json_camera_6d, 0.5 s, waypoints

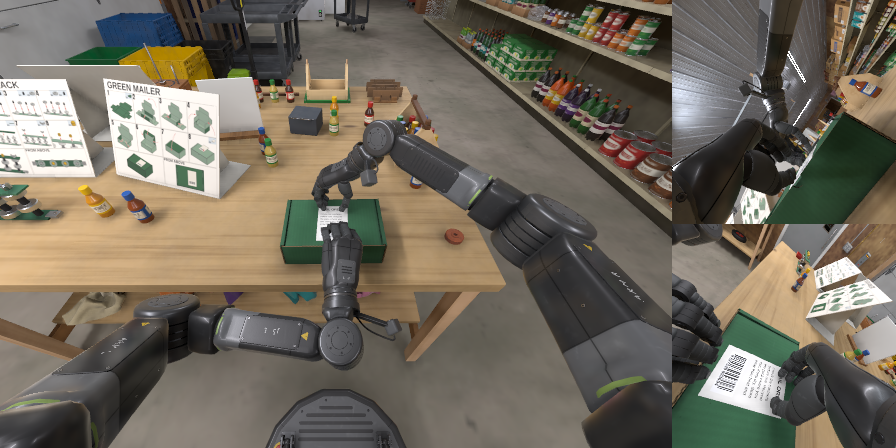R -8 -46 643, -1 67 75, -98 -15 13, 31, tips 15 24 124, 21 69 125, 4 69 125, -12 70 122, -27 72 109. L 7 36 554, -23 -32 92, -26 93 26, 17, tips 15 -31 125, 21 -63 125, 4 -62 125, -13 -63 122, -28 -64 110. Base. Head 0 46. Camera 1381, 0 -67 -75
{"right": {"position": [-0.008, -0.046, 0.643], "rotation": [-0.195, 0.731, -0.654, -0.981, -0.150, 0.126], "gripper": 0.031, "thumb": [0.015, 0.024, 0.124], "index": [0.021, 0.069, 0.125], "middle": [0.004, 0.069, 0.125], "ring": [-0.012, 0.070, 0.122], "little": [-0.027, 0.072, 0.109]}, "left": {"position": [0.007, 0.036, 0.554], "rotation": [0.937, 0.185, 0.297, -0.265, 0.930, 0.256], "gripper": 0.017, "thumb": [0.015, -0.031, 0.125], "index": [0.021, -0.063, 0.125], "middle": [0.004, -0.062, 0.125], "ring": [-0.013, -0.063, 0.122], "little": [-0.028, -0.064, 0.110]}, "base": [0.000, 0.000, 0.000], "head": [0.000, 0.801]}

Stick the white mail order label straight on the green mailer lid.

{"right": {"position": [-0.008, -0.044, 0.645], "rotation": [-0.197, 0.729, -0.655, -0.980, -0.147, 0.131], "gripper": 0.032, "thumb": [0.015, 0.025, 0.124], "index": [0.021, 0.069, 0.125], "middle": [0.005, 0.071, 0.126], "ring": [-0.012, 0.070, 0.122], "little": [-0.027, 0.073, 0.109]}, "left": {"position": [-0.001, 0.089, 0.561], "rotation": [0.997, 0.032, 0.064, -0.040, 0.990, 0.136], "gripper": 0.017, "thumb": [0.015, -0.031, 0.125], "index": [0.021, -0.063, 0.125], "middle": [0.004, -0.062, 0.125], "ring": [-0.013, -0.063, 0.122], "little": [-0.028, -0.065, 0.110]}, "base": [0.000, 0.000, 0.000], "head": [0.010, 0.798]}
